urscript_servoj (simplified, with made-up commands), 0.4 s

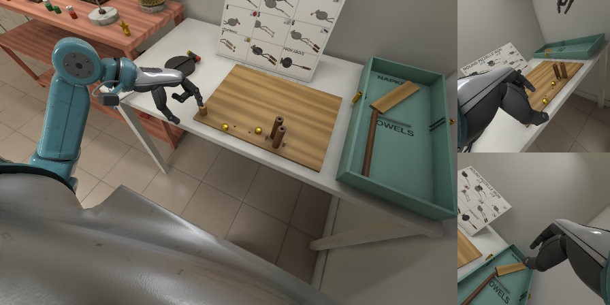R joints 51 24 -8 111 30 -80 8, 624 -240 290, 49 11 -87, 84 19 50, 12, tips 15 28 124, 15 67 126, 6 44 74. L joints 5 35 24 134 73 -86 2, 393 272 158, 5 -38 -92, -90 39 -21, 38, tips 15 -10 124, 15 -83 126, 6 -44 74. Torso joints 276. Base. Head 26 59. Camera 140 30 515, 46 23 -86, 45 -90 0
right: servoj([0.8881, 0.4227, -0.1364, 1.9392, 0.5258, -1.3907, 0.1469])
right: rq_move(223)
right: set_thumb([0.015, 0.028, 0.124])
right: set_index([0.015, 0.067, 0.126])
right: set_middle([0.006, 0.044, 0.074])
left: servoj([0.0789, 0.6090, 0.4260, 2.3380, 1.2788, -1.5022, 0.0374])
left: rq_move(154)
left: set_thumb([0.015, -0.010, 0.124])
left: set_index([0.015, -0.083, 0.126])
left: set_middle([0.006, -0.044, 0.074])
set_torso([0.276])
set_base([0.000, 0.000, 0.0000])
set_head([0.4612, 1.0375])

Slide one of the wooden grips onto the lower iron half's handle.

right: servoj([0.8882, 0.4229, -0.1356, 1.9383, 0.5274, -1.3901, 0.1462])
right: rq_move(222)
right: set_thumb([0.015, 0.028, 0.125])
right: set_index([0.016, 0.067, 0.126])
left: servoj([0.4104, 0.6283, -0.0213, 2.2406, 1.2273, -1.4961, -0.2043])
left: rq_move(153)
left: set_thumb([0.016, -0.010, 0.125])
